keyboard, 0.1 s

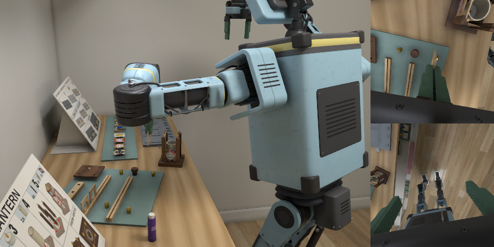R 229 87 1486, 0 100 0, 80 0 60, 110. L -128 402 1127, -1 100 1, 100 1 -10, 1. Base. Camera 578, 0 31 95, 100 -1 0

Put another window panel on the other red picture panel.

L> d17 r6 w17 x1
